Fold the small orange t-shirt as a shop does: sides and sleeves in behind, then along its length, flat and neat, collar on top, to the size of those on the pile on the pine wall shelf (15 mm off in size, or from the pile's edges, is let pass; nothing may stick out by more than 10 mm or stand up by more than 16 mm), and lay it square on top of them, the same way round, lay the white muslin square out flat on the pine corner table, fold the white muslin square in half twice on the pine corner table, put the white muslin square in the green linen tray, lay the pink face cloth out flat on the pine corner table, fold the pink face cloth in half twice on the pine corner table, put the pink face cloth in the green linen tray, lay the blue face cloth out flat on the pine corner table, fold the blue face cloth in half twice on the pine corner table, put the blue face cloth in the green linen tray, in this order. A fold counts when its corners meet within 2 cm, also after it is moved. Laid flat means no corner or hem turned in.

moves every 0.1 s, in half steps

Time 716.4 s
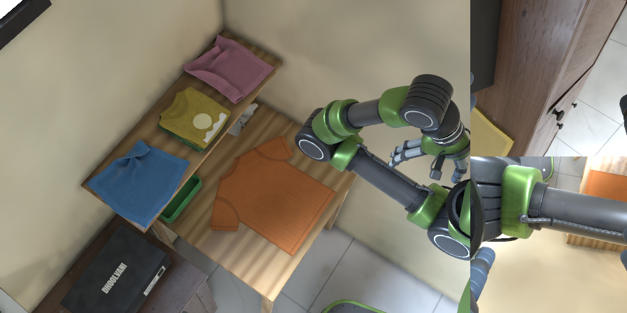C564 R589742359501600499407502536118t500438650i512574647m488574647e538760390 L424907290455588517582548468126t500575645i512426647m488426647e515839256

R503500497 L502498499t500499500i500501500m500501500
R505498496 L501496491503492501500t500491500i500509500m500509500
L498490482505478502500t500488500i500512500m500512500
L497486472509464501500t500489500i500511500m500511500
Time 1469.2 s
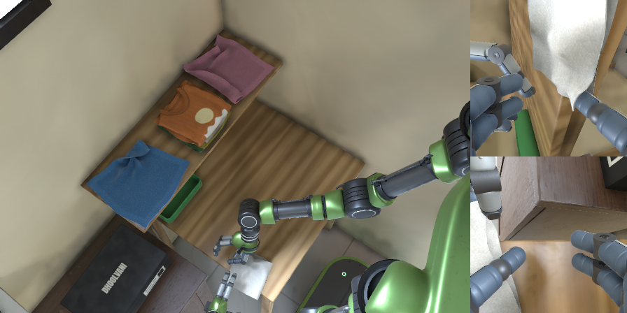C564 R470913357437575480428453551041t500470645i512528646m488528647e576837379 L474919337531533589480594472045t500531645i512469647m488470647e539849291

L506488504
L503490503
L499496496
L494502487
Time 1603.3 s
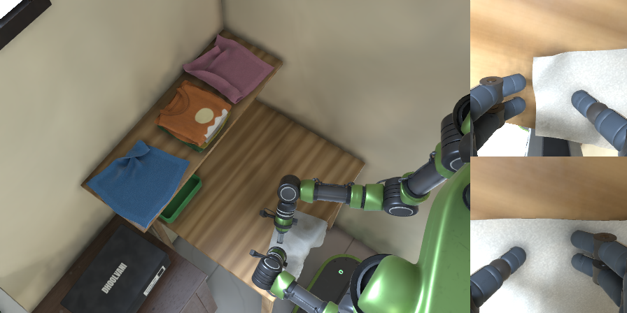C564 R521923382500600500523500597040t500471645i512528647m488528646e608851385 L512921347499600501543500590040t500530645i512472646m488472646e574850281

L502516499
L502516499
hold
hold
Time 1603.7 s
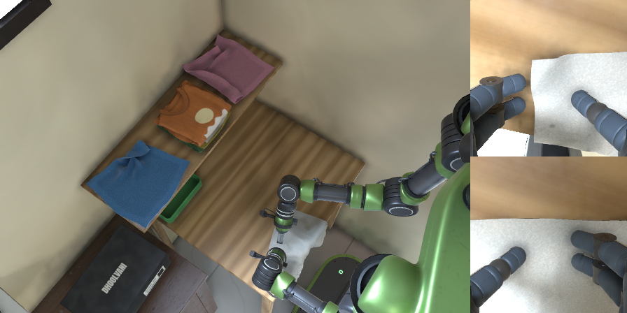C564 R521923382500600500523500597040t500471645i512528647m488528646e608851385 L512923347500600501543500590040t500529645i512472646m488472646e573850281

L502504499
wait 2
R499500504500502500500 L499502503
R499500509500504500500 L496502508498502501500m500500501
R498500513 L492502513498504501500
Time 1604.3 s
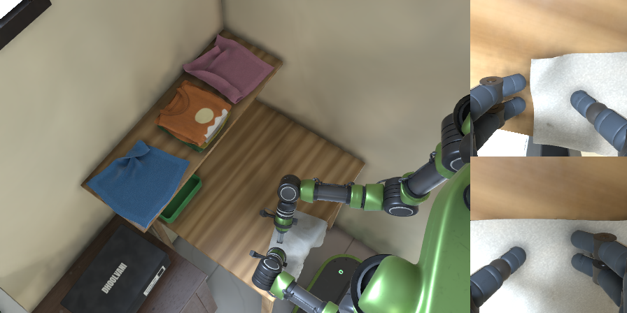C564 R521923383500600500523500597040t500471645i512528647m488528646e608851385 L512923347500600501543499590040t500529645i512472646m488472646e573850281

R499500515500506500500 L491502518498506501500t500501501
R498500518 L490504520500506500500
R498502518500506500500 L490504520500506500500
R496500520500506500500 L490504520500506500500
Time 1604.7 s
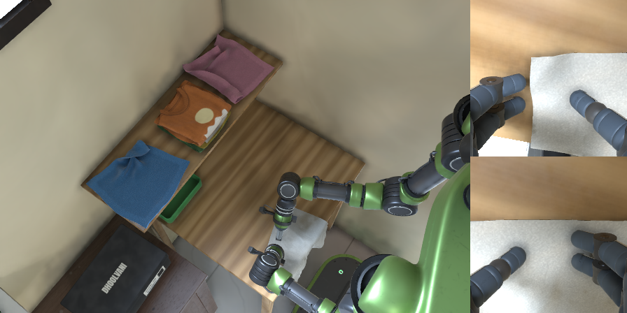C564 R521923385500600500526500597040t500471645i512528647m488528646e608851385 L510923350500600500545500589039t500528645i512472646m488472647e570850283

R496500520500506500500 L489504523500508500500
R495500523500508500500 L486504526500508500500
R495502523500508500500 L486504528500508500500t500503500
R496502525500508500500 L485504530500508500500t500503501
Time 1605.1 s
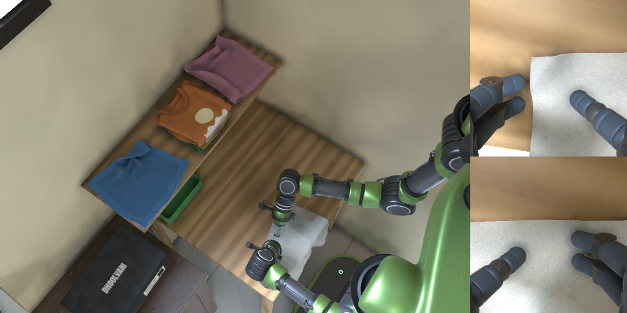C564 R520923389500600500530500595040t500471645i512528647m488528646e607851386 L508923354500600500549500587039t500528645i512472646m488472647e566851286

R494500527500508500500 L483504531500510500500m500501500
R495500529500510500500 L482504534500510500500
R493500530500510500500 L482504534500510500500
R494500532500510500500i500502500 L481504536499510503500t500502500
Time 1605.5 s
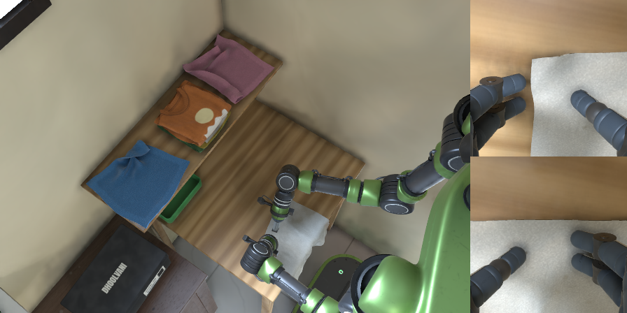C564 R519923393500600500535500594040t500471645i512528647m488528646e606850387 L505923359500600501553499585040t500529646i512472646m488472647e561852290

R492500532500510500500 L481504536499510503500
R492500532500510500500 L479504537499510503500
R492500532501510502500 L481502536500512500500
R493500530501510502500 L481502536500512500500
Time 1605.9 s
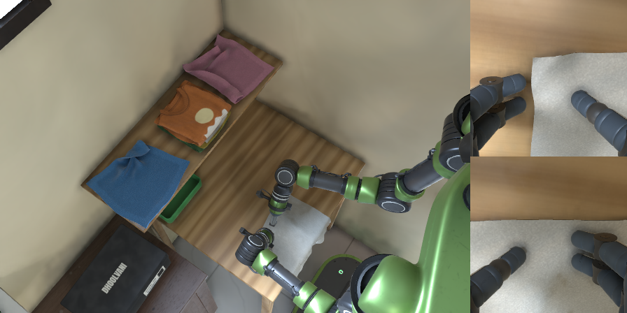C564 R517923398500600500540500592040t500471645i512528646m488528646e604850388 L502923365500600500558500582040t500529645i512472646m488472647e556852294

R493500530500510500500 L481502536500510500500
R493500528500510500500 L480502534500510500500
R493500528500510500500 L482502534500510500500m500499500
R494500525500510500500i500501501 L483502531500510500500
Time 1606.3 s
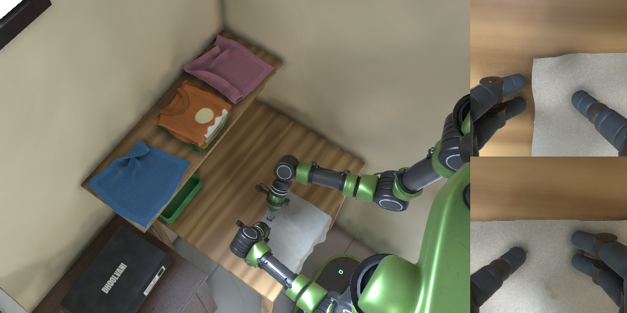C564 R516923403500600500544500590040t500471645i512528646m488528646e603850389 L499923370500600500562499578040t500530645i512472646m488473647e550851299

R493500523500510500500 L485502530499510503500
R493500523500508500500 L484502529499508503500t500501501
R494500521500508500500 L486502526501508502500
R496500518500506500500 L487502523500506500500
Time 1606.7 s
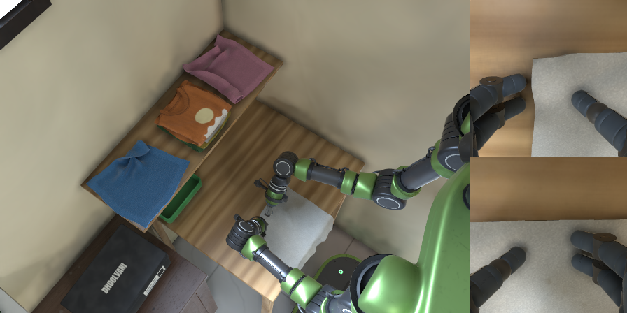C564 R515923406500600500549500587040t500471645i512528647m488528646e602849390 L496923375500600500566500575040t500529646i512472646m488472647e546851303

R496500518500506500500 L488502521500506500500
R495500516500506500500 L488502521498506501500
R495500516 L489502518498506501500t500501500
R496500514500504500500 L491504518
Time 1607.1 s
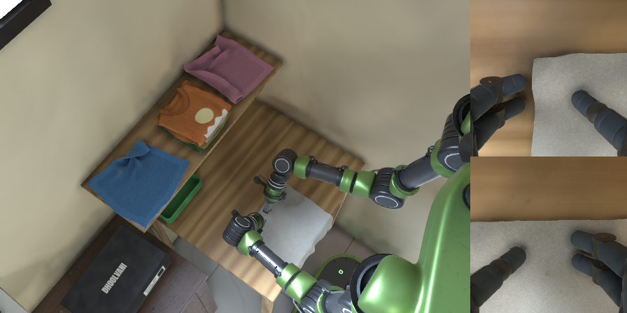C564 R514923409500600500552500586040t500471645i512528647m488528646e601849391 L494923378500600500568500573040t500530646i512472646m488472647e543850306

R496500512500504500500 L493504515501504502500
L494502513501504502500
R499502504
hold
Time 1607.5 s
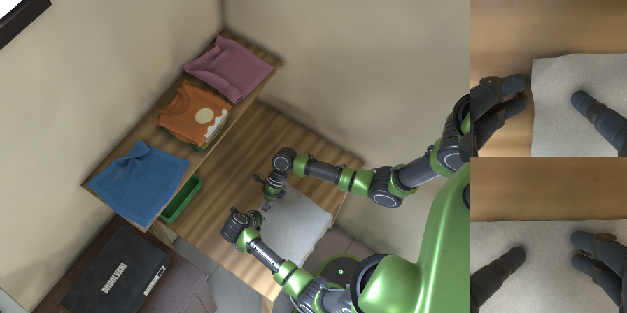C564 R513923411500600500553500585040t500471645i512528647m488528646e600849392 L493923380500600501570499572040t500529645i512472646m488472647e541849308

Ri500502500
hold
hold
R502500499
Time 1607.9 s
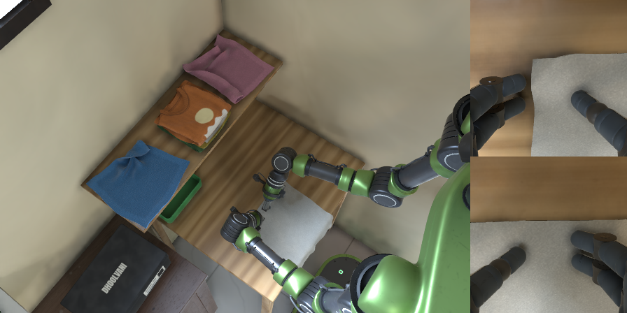C564 R513923411500600500553500585040t500471645i512528646m488528646e600849392 L493923380500600501570500572040t500529645i512472646m488472647e541849308

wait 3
Lm500501500
Lt500500501
hold
hold
R498500501i500501500 L498502501
R495500504 L494504502t500501500m500499500
R490500508 L491504505498498501500
R487500511 L488504508
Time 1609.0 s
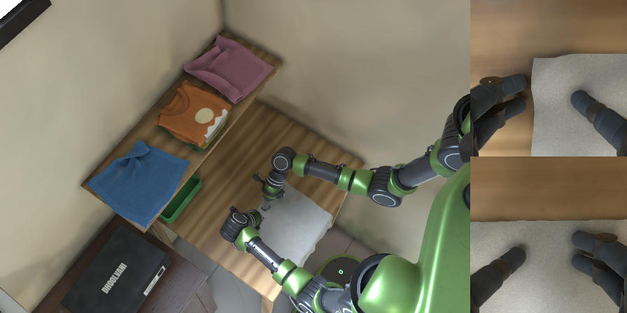C564 R513923411501600500553500585041t500471645i512529646m488528646e599848392 L492923381500600501570499572040t500529646i512472646m488472647e541849309

R487500511i500500501 L488502508
R488500508 L489502506
R493500504 L493502504
hold
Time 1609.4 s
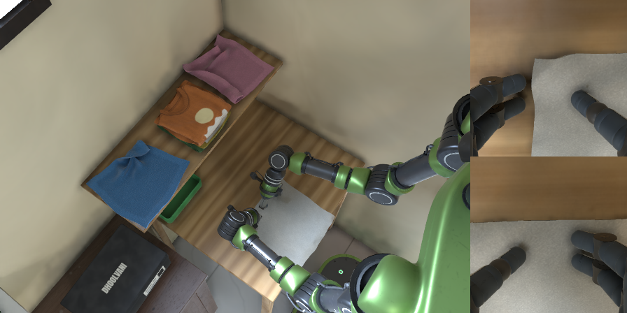C564 R511923413501600500553500585040t500471645i512528647m488528646e597848393 L491923382500600500569499572040t500529646i512472646m488472647e539848311

hold
hold
hold
R504500505 L503502503
R505500509 L507502508
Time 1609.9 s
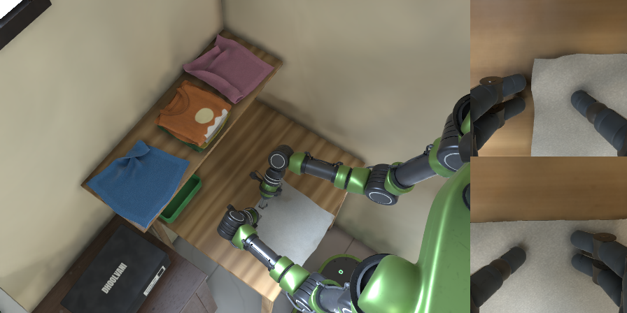C564 R511923413501600500553500585040t500471645i512528647m488528646e597848394 L490923382500600500569500572040t500529646i512472646m488472647e539848311

R511500515 L511502513
R515500518i500501500 L515502518
R517500520 L517502518
R514500516i500502500 L516502516t500502500
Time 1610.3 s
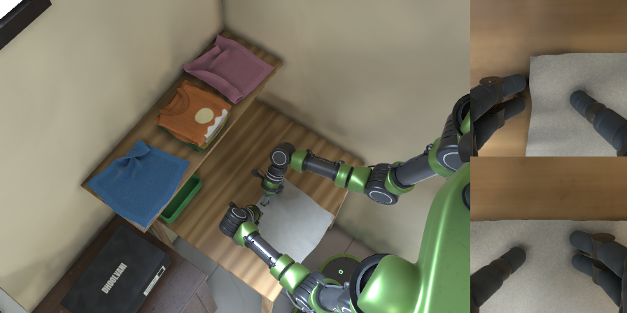C564 R512923416500600500553500585040t500471645i512527647m488528646e597848394 L492923385500600500569500572039t500528645i512472646m488472647e539848312

R510500511 L512502511
hold
R503490501 L504492501
R502480499 L502480499t500502500m500501500
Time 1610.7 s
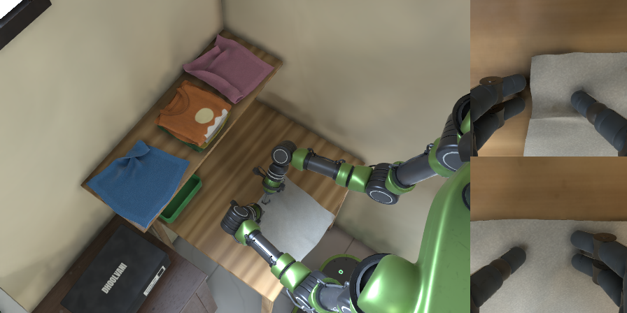C564 R513923417500600500553500585040t500471645i512528647m488528646e598848394 L493923386500600500569500572041t500529645i512472646m488471647e539848312

R502470499 L502470499
R506466498501498502500i500499500 L503466497t500500501
R521470493503492503500i500499500 L514470485502506506500t500499500
R538476487508484506500 L526478472503514509500
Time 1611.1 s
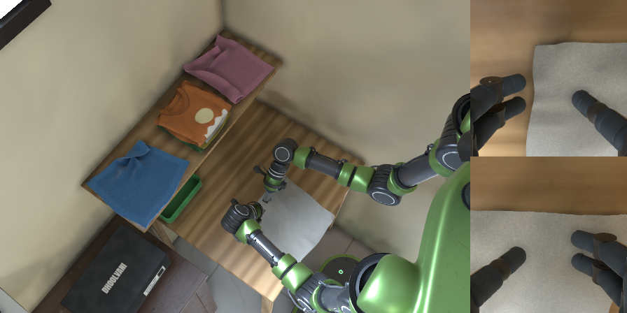C564 R515918417499600501551500586040t500471645i512528647m488528646e600848393 L494918385499600501570501571041t500530646i512472646m488472647e540848311

R551482483511480507500 L535484461503520514500
R559486480513476508500 L540486455503522516500
R561486481513476508500 L539486453503522516500
R562488483515476507500 L541488454503522516500
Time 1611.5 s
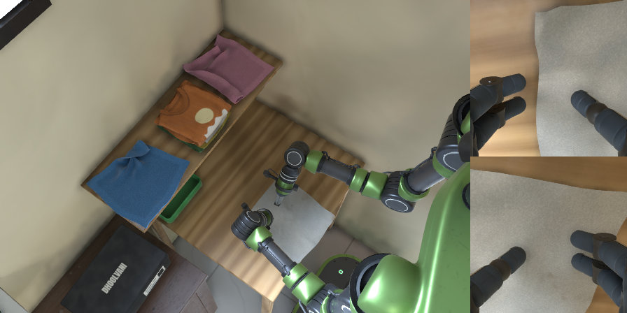C564 R523916414494600507540495591040t500471645i512528647m488528646e609851389 L500916379491600503578505563040t500529645i512472646m488472647e548851303

R562488483513476508500 L540488455503524516500
R561488481513476508500 L541490454503524514500
R563488481513476508500 L541488452503524514500
R563488481515476507500 L541488452503522516500
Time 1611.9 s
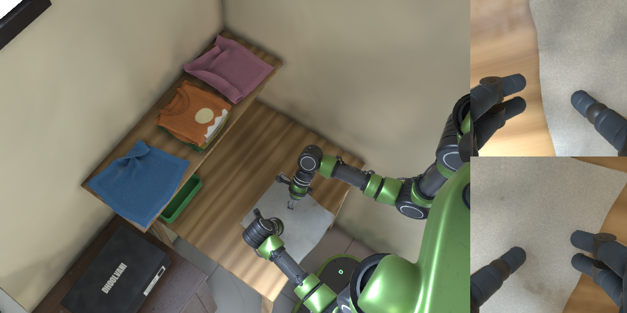C564 R532914412488598514529490595040t500471645i512528647m488528646e620852383 L505914372483598507584511552040t500529645i512472646m488472647e556852295

R563488481515476507500 L539488453505522515500
R561488481515476507500 L541488452505522515500
R561488481513476508500 L541490454503524516500
R561490479513474508500 L542492456503524516500
